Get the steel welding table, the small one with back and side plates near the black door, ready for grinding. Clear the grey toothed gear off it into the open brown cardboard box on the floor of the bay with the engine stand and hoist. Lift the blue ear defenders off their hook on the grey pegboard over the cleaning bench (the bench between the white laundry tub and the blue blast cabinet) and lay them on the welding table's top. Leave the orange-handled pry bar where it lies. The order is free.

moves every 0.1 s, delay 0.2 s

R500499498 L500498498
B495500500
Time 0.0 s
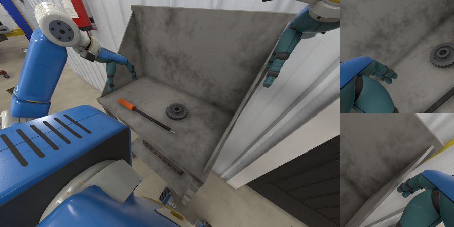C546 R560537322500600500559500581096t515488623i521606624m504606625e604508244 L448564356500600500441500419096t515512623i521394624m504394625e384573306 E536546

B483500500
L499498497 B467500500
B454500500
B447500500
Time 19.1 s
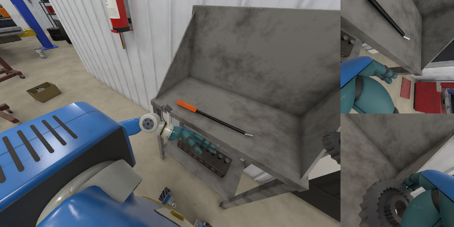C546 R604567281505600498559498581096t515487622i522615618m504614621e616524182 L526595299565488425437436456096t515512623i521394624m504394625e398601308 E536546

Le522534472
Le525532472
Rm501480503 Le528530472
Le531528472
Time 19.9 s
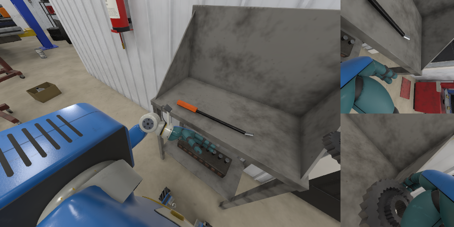C546 R604567281505600498559498581096t515487622i522614618m504613622e616524182 L526595299565488425437436456096t515512623i521394624m504394625e417627285 E536546

Le540513476
Le527507485
hold
L498498499
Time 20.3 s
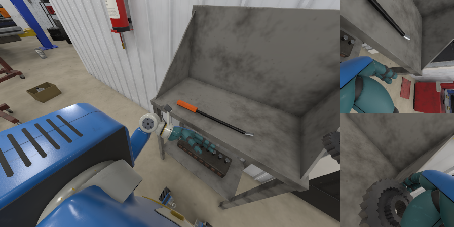C546 R604567281505600498559498581096t515487622i522614618m504613622e616524182 L526595299565488425437436456096t515512623i521394624m504394625e433634274 E536546

hold
hold
hold
Rt499537502 E508496
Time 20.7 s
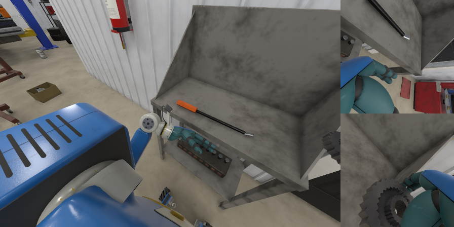C546 R604567281505600498559498581096t515487622i522614618m504613622e616524182 L526595299565488425437436456096t515512623i521394624m504394625e436635272 E536546

E532483
E564466
E593451
E607445
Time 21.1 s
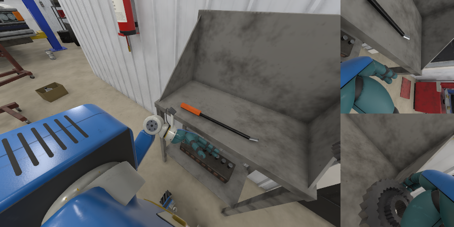C543 R607567273505600498565498576096t515487622i522614618m504613622e612524174 L531595297559488420434436461096t515512623i521394624m504394625e438635276 E540544

E600448
E574462
hold
hold
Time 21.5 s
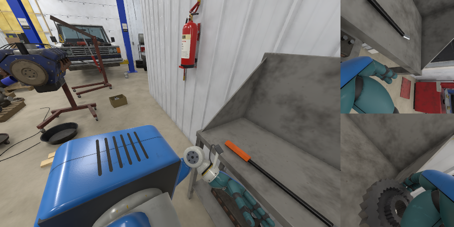C531 R614572221504600496590498543096t515487622i522614618m504613622e577529130 L554600275521488403424436491096t515512623i521394624m504394625e462639294 E564531

hold
hold
hold
hold
hold
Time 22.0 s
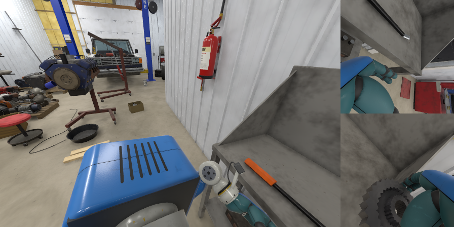C528 R612573210504600496594498534096t515487622i522614618m504613622e567530122 L558601269512488401423436499096t515512623i521394624m504394625e468640297 E570528

B500502502
B500505507
Rt499536503i498472507m501479503 B501510514
B502515522
B502520530
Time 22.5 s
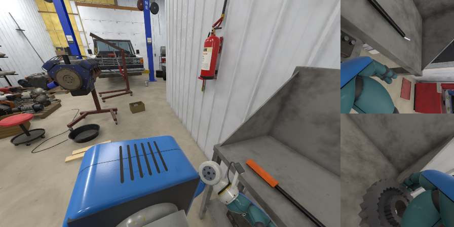C528 R612573210503600496594498534096t515487622i522614618m504613622e566530122 L558600269512488401423436499096t515512623i521394624m504394625e468640298 E570528

B502525537
R496493504 B502530544
B503534551
B503538558
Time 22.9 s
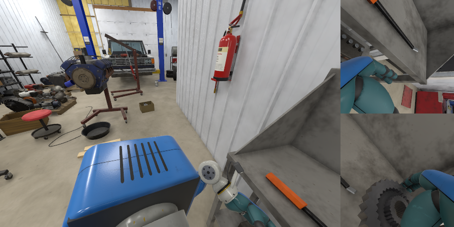C528 R612573211503600496594498534096t515485621i522613619m504612622e566529121 L558601270512488401424436499096t515512623i521394624m504394625e469640297 E570528

B503542563
B502545567
B502548572
B503551577
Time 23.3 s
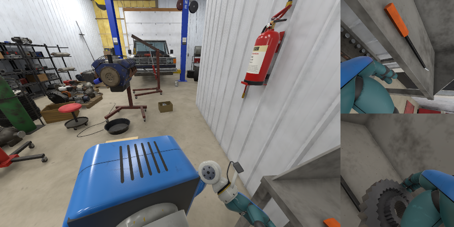C528 R612573211503600496594498534096t515485621i522613619m504612622e565529119 L558601270512488401424436499096t515512623i521394624m504394625e469640296 E570528

B503553579
B502554581
B502556584
B503556584
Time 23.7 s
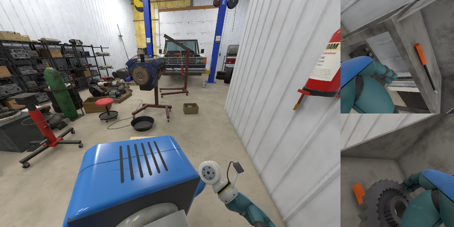C528 R612573210503600496594498534096t515485621i522613619m504612622e564529117 L558601270512488401424436499096t515512623i521394624m504394625e470640296 E570528

B503557585
B502556584
B502556583
B502555582
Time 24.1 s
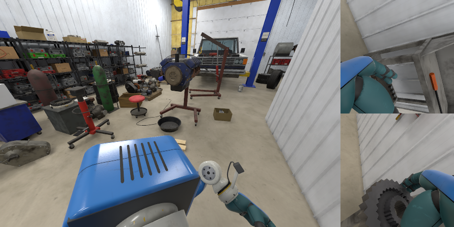C528 R612573210503600496594498534096t515485621i522613619m504612622e564529117 L558601269512488401424436499096t515512623i521394624m504394625e470640295 E570528

Rt500538503i498474506m501481502 B503552578
B503551576
B502548572
B502545568
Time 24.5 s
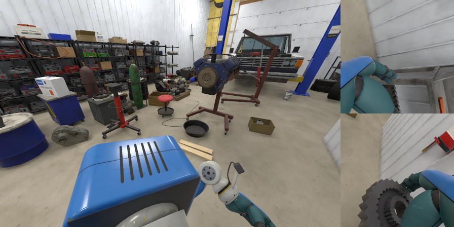C528 R612572210503600496594498534096t516485621i522613619m504612622e564529117 L558601269512488401423436499096t515512623i521394624m504394625e470640295 E570528

B503541562
B503537556
B502533550
B502529543
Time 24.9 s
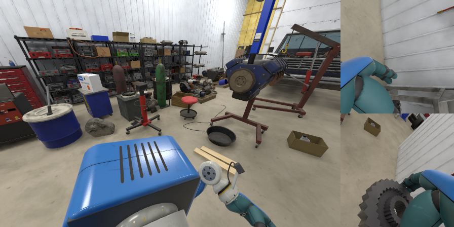C528 R612572210503600495594498534096t516485622i522613619m504612622e565529117 L558601269512488401423436499096t515512623i521394624m504394625e470640295 E570528

B502524536
B502519529
B501514522
B501509514
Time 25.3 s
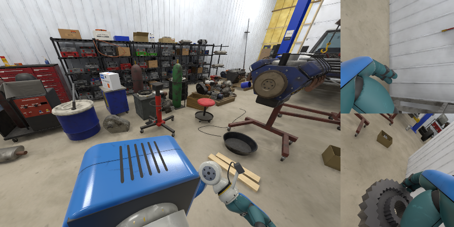C528 R612572210504600495594498534096t516485622i522613619m504612622e566529119 L558601269512488401423436499096t515512623i521394624m504394625e469640295 E570528

hold
hold
hold
hold
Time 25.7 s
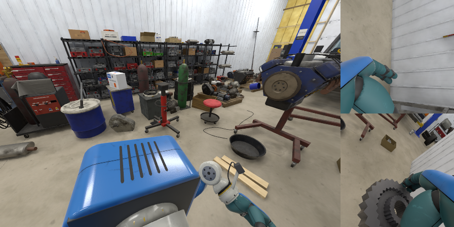C528 R612572209504600495594498534096t516485622i522613619m504612622e567529121 L558601268512488401423436499096t515512623i521394624m504394625e468640296 E570528

hold
hold
E499500
E487502
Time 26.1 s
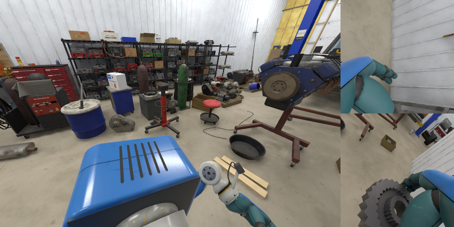C528 R612573210504600496594498534096t516485622i522613619m504612622e567530122 L558601269512488401423436499096t515512623i521394624m504394625e468640297 E570528

E462507
E429514
E396521
E370526
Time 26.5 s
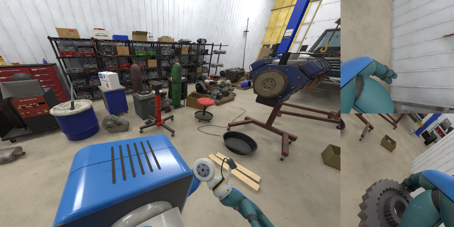C529 R614572220504600496591498542096t516485622i522613619m504612622e576529129 L555600274520488403424436492096t515512623i521394624m504394625e462640295 E565529

E353530
E349530
E357529
E375525
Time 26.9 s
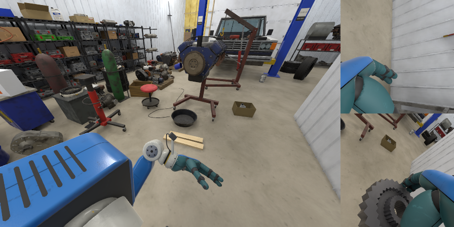C535 R602570284505600499556498583096t516485622i522613619m504612622e618527186 L523598299568488427439436454096t515512623i521394624m504394625e434638269 E534535

E404519
R498494498 E440512
Rt498537503
hold
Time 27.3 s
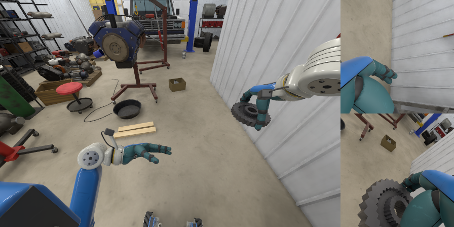C541 R562568330505600502507498600096t516485622i522613619m504612622e624525253 L486596305595488471470436430096t515512623i521394624m504394625e423636234 E504541

hold
hold
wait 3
B501500500
B504499500
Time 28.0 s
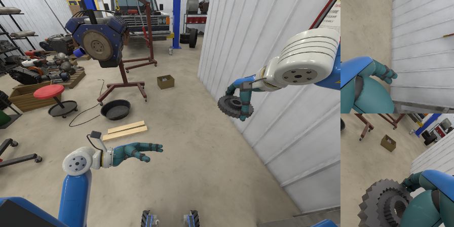C542 R555568335505600502501498600096t516485621i522613619m504612622e622525262 L481596304597488477475436428096t515512623i521394624m504394625e423636229 E500542

B508499501
B511498501
B514498501
B517497501
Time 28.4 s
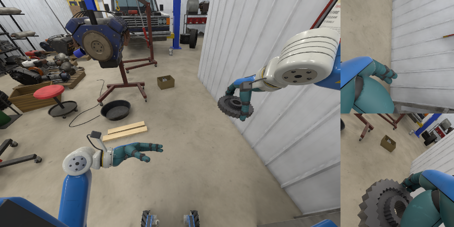C542 R555568335505600502501498600096t516485621i522613619m504612622e622525262 L481596304597488477475436428096t515512623i521394624m504394625e423636229 E500542

B521497501
B524497501
B528496501
B531495501
